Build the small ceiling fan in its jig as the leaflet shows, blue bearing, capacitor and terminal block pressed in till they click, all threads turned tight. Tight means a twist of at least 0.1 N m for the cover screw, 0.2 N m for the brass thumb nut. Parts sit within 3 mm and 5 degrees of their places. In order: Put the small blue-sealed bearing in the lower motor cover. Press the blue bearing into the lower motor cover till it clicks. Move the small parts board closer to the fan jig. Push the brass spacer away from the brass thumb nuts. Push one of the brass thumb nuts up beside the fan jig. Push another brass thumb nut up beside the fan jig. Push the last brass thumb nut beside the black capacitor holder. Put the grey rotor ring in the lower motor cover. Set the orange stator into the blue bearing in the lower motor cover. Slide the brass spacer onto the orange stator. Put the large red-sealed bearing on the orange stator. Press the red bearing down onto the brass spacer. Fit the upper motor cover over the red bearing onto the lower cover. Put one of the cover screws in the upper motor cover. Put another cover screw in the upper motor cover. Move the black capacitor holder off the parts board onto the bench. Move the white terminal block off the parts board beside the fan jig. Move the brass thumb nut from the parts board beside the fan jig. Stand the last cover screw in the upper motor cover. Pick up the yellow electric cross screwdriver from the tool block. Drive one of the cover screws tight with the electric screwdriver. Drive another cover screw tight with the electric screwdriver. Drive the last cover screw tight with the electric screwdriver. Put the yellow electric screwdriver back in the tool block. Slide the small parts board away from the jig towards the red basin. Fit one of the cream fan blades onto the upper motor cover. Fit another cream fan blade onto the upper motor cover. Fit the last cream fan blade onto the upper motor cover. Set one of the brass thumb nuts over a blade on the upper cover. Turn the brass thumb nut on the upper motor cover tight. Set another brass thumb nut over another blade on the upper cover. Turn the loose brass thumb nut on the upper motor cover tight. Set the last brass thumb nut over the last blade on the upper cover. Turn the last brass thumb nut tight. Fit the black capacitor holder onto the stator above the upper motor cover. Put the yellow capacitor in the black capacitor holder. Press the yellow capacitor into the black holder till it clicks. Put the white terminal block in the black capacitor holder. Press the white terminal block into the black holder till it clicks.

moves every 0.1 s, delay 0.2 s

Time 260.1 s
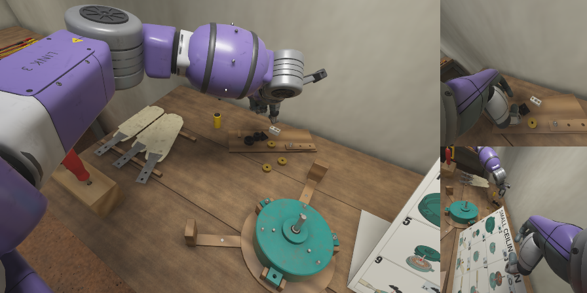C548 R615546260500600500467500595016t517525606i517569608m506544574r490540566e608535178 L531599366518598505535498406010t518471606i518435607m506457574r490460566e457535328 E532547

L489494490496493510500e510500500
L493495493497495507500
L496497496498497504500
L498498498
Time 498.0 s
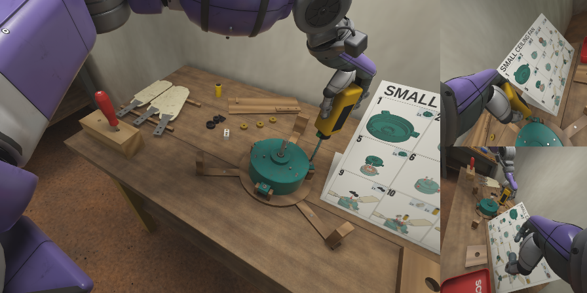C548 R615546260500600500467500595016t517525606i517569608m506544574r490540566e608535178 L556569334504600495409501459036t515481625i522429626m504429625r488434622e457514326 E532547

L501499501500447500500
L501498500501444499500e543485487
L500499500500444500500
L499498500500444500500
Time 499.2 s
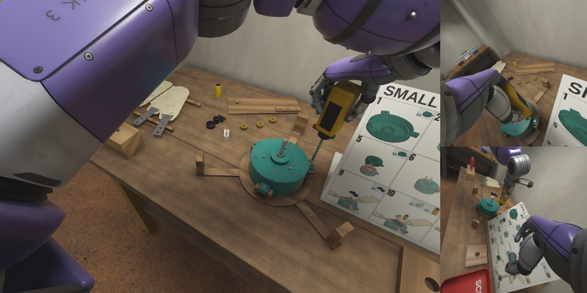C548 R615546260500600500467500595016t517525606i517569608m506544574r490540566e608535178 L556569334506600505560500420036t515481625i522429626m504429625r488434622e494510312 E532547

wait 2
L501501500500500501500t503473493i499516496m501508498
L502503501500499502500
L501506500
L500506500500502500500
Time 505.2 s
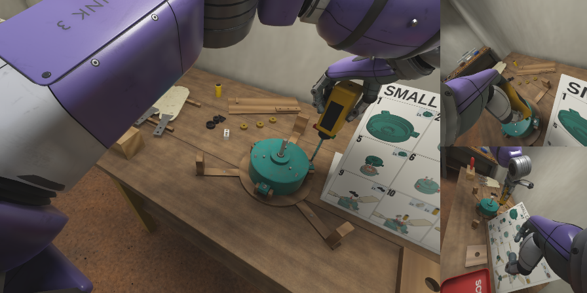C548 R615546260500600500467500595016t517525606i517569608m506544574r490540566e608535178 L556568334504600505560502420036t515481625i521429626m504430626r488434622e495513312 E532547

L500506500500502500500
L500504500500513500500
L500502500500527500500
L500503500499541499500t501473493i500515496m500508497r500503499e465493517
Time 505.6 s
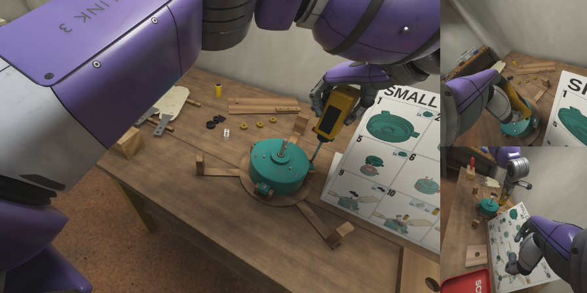C548 R615546260500600500468500595016t517525606i517569608m506544574r490540566e608535178 L556571334505600505559501419036t515481625i521429626m504430626r488434622e495514313 E532547

L500503501499550500500
L500503500500554500500e452497518
L501503499500556500500t501472492i500516496
L500503499500556500500t501471492e452508514
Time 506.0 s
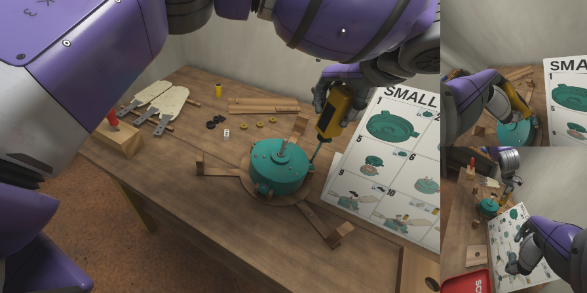C548 R615546260500600500467500595016t517525606i517569608m506544574r490540566e608535178 L557571334507600502511501401036t515481625i521429626m504430625r488434622e482511319 E532547

L500503500500555500500
L499503500499553500500
L500503500499548500500e477515505
L500503500500547499500
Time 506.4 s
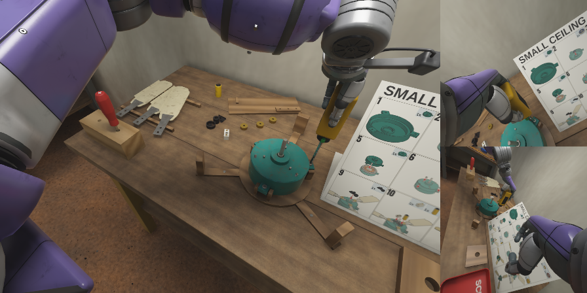C548 R615546260500600500467500595016t517525606i517569608m506544574r490540566e608535178 L557571334506600497436501423036t515481625i522430626m504430625r488434622e463514325 E532547

L500503500500545499500
L500502500500544500500e505534504
L500503500500547500500e518540502
L500503499499551500500
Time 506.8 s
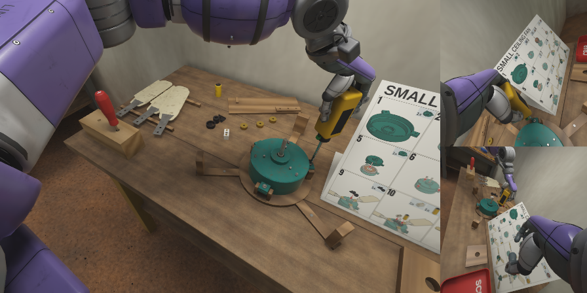C548 R615545260500600500468500595016t517525606i517569608m506544574r490540566e608535178 L557571333503600494402501479036t515481625i522430626m504430625r488434622e457521327 E532547

L500503499499553500500
L500503499499555500500
L500503498499549500500
L500503498500539500500e552492479
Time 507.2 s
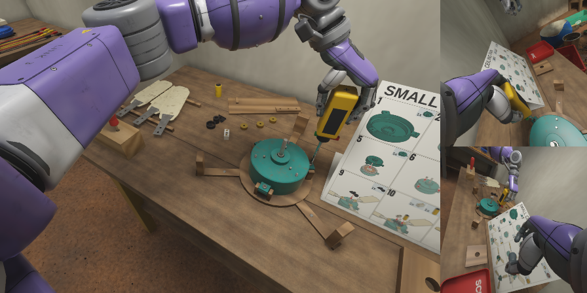C548 R615546260500600500468500595016t517525606i517569608m506544574r490540566e608535178 L557571333498600494411501547036t515481625i522430626m504430625r488434622e469533326 E532547

L500502499500524500500
Lt502471492
hold
hold
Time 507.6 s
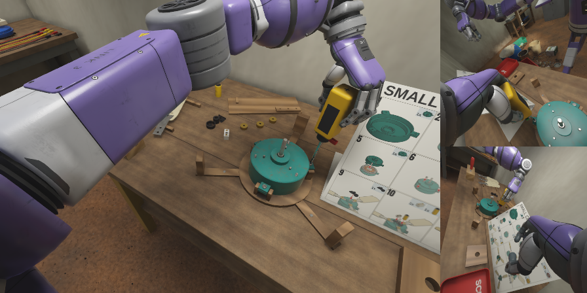C548 R615546260500600500468500595016t517525606i517569608m506544574r490540566e608535178 L556571333496600495449502586036t515481625i522430626m504430625r488434622e489531319 E532547

L500498499
L500493499500498500500
L500492500500487500500
L500493500500473500500
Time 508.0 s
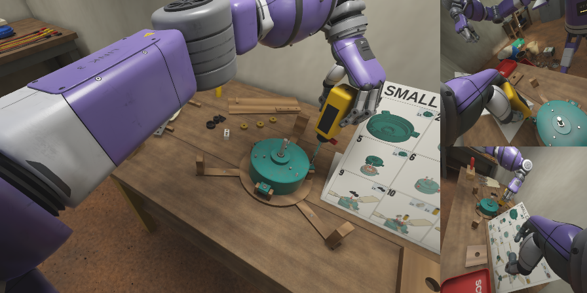C548 R615546260500600500467500595016t517525606i517569608m506544574r490540566e608535178 L556571333495600496450502587036t516481625i522429626m504430625r488434622e490530318 E532547

L499497501499459500500e446501520
L500498501499450500500
L500498500499447500500
L501498499500448499500t502472493e457482505
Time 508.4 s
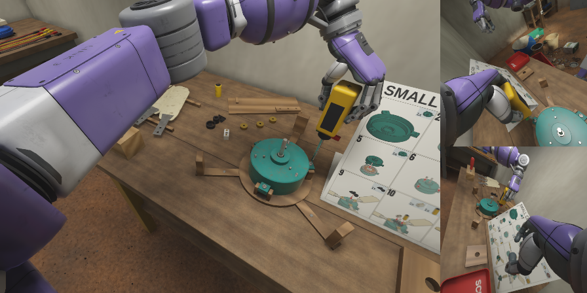C548 R615546260500600500467500595016t517525606i517569608m506544574r490540566e608535178 L556569333496600495424501565036t516481625i522429626m504430625r488434622e476531324 E532547

L500498500500451499500
L500498500500453499500
L500500500499454499500
L501498500500453499500t502473493i499515496e504488499
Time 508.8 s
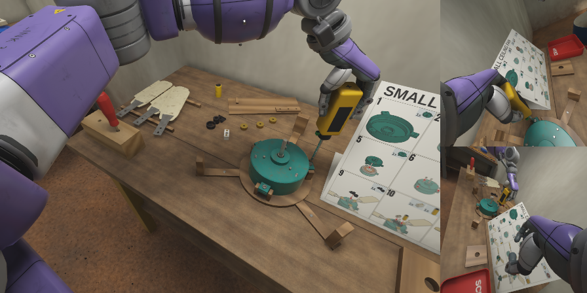C548 R615546260500600500467500595016t517525606i517569608m506544574r490540566e608535178 L557569334501600494400501497036t516481625i522429626m504430625r488434622e459525328 E532547

L501498500500452500500
L501498501500450500500t502474493m500507498
L500498501500446500500i499515496
L500499501500443500500e545490489
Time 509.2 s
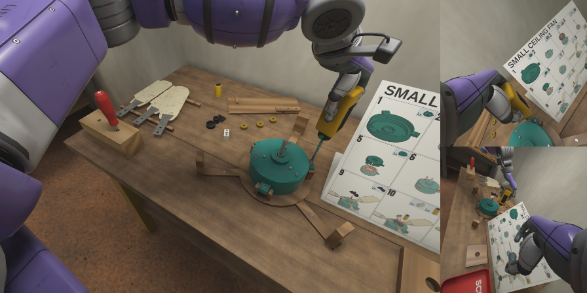C548 R615546260500600500467500595016t517525606i517569608m506544574r490540566e608535178 L557569333505600495423501436036t516481625i522429626m504430625r488434622e460519327 E532547

L500499500500443500500t502473493m500508498e549487484
L499499500500444501500e551489480
L499498500500445501500
L499498499500453501500e543502480
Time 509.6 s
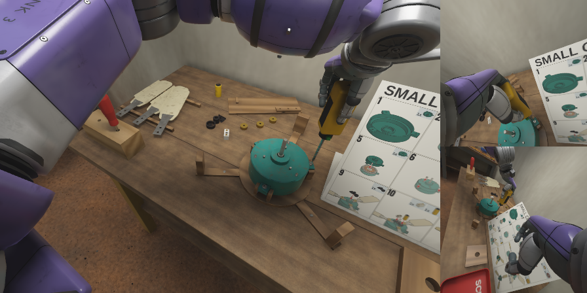C548 R615545260500600500468500595016t517525606i517569608m506544574r490540566e608535178 L557569334508600500490501401036t516481625i521429626m504430625r488434622e476514322 E532547

L499500498499462501500
L499499499499479501500t501474493e518500489
L499500499
L499499499500499500500
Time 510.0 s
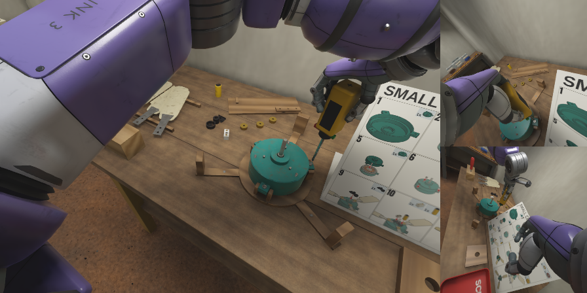C548 R615546260500600500467500595016t517525606i517569608m506544574r490540566e608535178 L556569334506600505554501416036t516481625i521429626m504430626r488434622e493515314 E532547

hold
L500499500
hold
hold
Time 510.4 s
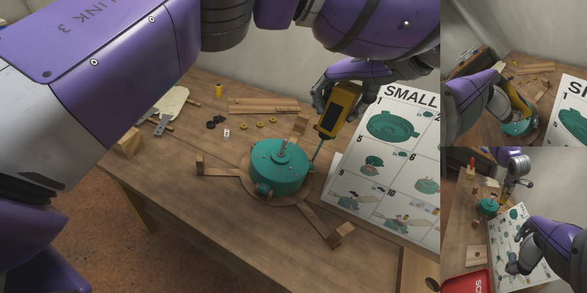C548 R615546260500600500468500595016t517525606i517569608m506544574r490540566e608535178 L556569334505600504560500420036t516481625i521429626m504430626r488434622e494514313 E532547

Lt500475493
hold
hold
L500501500t500474493
L500504500t501472493
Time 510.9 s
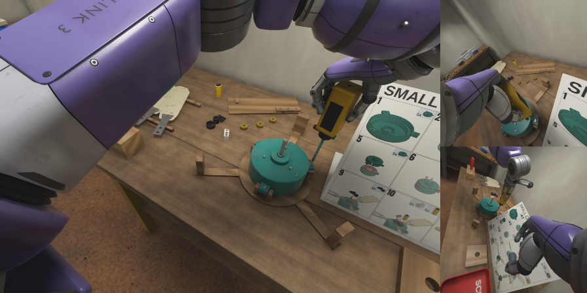C548 R615546260500600500467500595016t517525606i517569608m506544574r490540566e608535178 L556569334505600504560500420037t516481625i521429626m504430626r488434622e494514313 E532547

L500506500
L500506500501502500500
L500504500501513500500
L500503500500527500500t501473493m500508497
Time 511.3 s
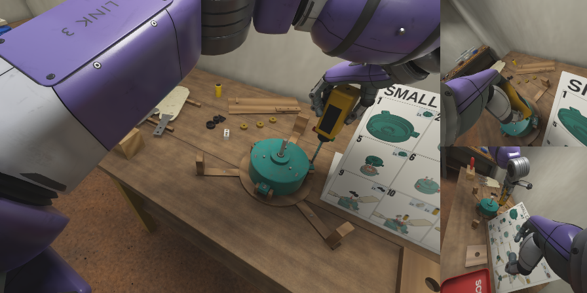C548 R615546260500600500467500595016t517525606i517569608m506544574r490540566e608535178 L556571334505600504560500420036t516481625i521429626m504430626r488434622e494515313 E532547

L500503501499541500500e466492516
L500503501499550501500
L500503500500555501500t501472493i499516496
L500503499500556500500t501471492i499517496e451502516
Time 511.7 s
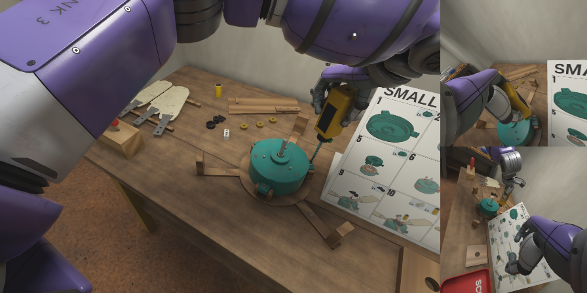C548 R615546260500600500467500595016t517525606i517569608m506544574r490540566e608535178 L557571335507600502520501402036t516481625i521429626m504430625r488435622e487514318 E532547

L500503499499557500500t501470492
L500503499499556500500
L500503500500553500500e466515508
L500503500500549500500t500472492
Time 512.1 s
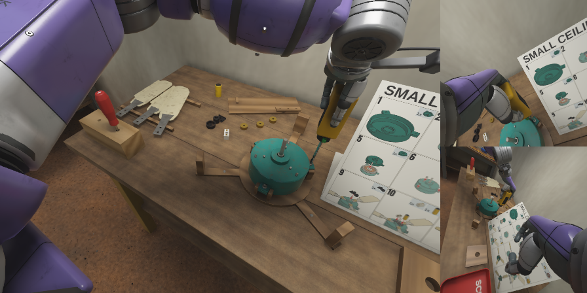C548 R615545260500600500467500595016t517525606i517569608m506544574r490540566e608535178 L557571334506600497445501416036t516481625i521429626m504430625r488435622e468514324 E532547

L500503499500547500500
L500503500500545500500
L500503500499546500500
L500503500499547500500
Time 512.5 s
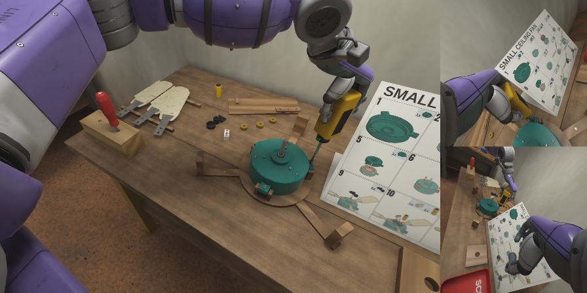C548 R615546260500600500468500595016t517525606i517569608m506544574r490540566e608535178 L557571334503600495404501471036t516481625i521429626m504430625r488434622e458520327 E532547

L500503499499549500500
L500503499500552500500
L500503498500553500500
L500503498500549500500
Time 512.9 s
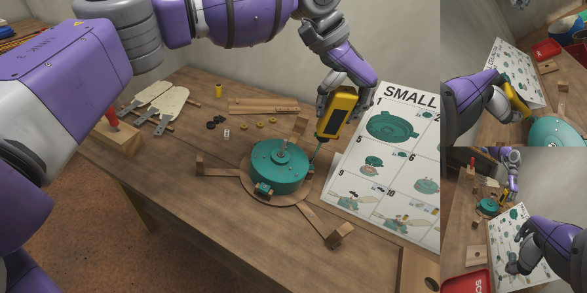C548 R615546260500600500468500595016t517525606i517569608m506544574r490540566e608535178 L557571334498600494407501537036t516481625i521429626m504430625r488434622e464530327 E532547

L500503499500539501500t500473493i499516496
L500503499500525501500
hold
hold
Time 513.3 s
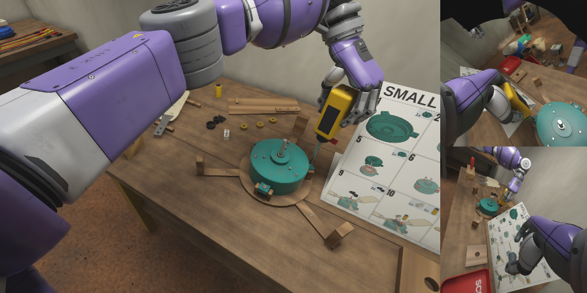C548 R615546260500600500468500595016t517525606i517569608m506544574r490540566e608535178 L557571333495600496446501584036t516481625i521429626m504430625r488434622e486531321 E532547

hold
L500498500
L500494500500498501500
L500492500500487500500e480498511
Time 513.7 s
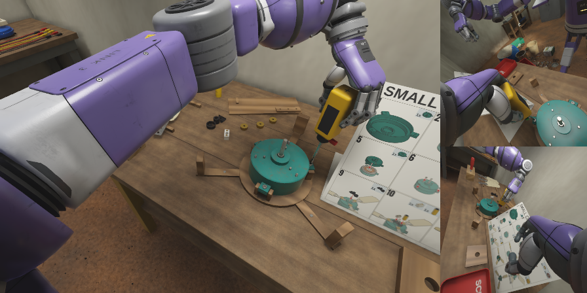C548 R615546260500600500467500595016t517525606i517569608m506544574r490540566e608535178 L557571333495600496450501587036t515481625i520429626m504430625r488434622e490531318 E532547

L500493500500473500500e459500518
L499496501500459500500e446499521
L500497501500450499500e440496517
L500499500500447499500
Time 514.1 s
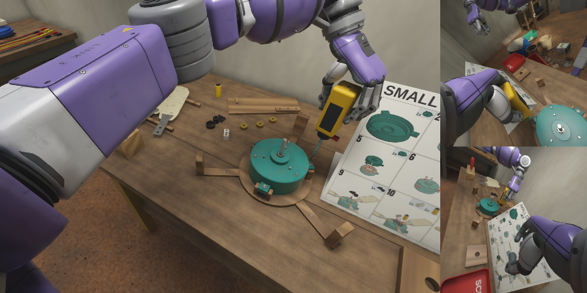C548 R615546260500600500467500595016t517525606i517569608m506544574r490540566e608535178 L556569333495600495430500571036t515481625i520429626m504430625r488434622e483530322 E532547

L500498499500448498500e459483506
L500498500500451498500
L500498500500455498500
L500498500499455499500
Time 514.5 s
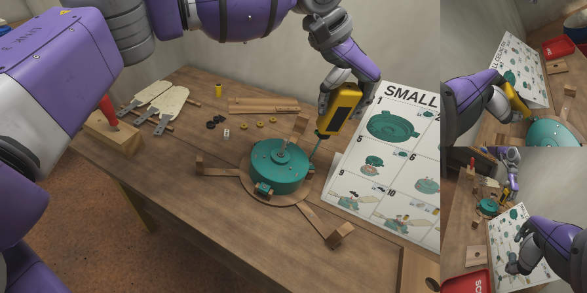C548 R615546260500600500467500595016t517525606i517569608m506544574r490540566e608535178 L557569334500600494400500505036t515481625i520429626m504430625r488434622e462526327 E532547

L500498500499454499500e504487498
L501498500500453500500
L500499501500451500500
L500499501500446500500e536487492
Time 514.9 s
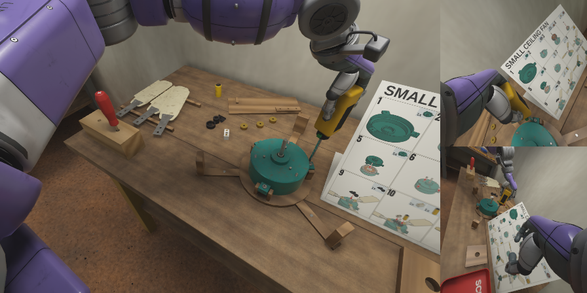C548 R615546260500600500467500595016t517525606i517569608m506544574r490540566e608535178 L557569334504600495417501444036t515481625i520429626m504430625r488434622e458519327 E532547

L500499500500444500500
L500498500501444500500e548490485
L499499500500444500500e550491481
L499499499500444500500
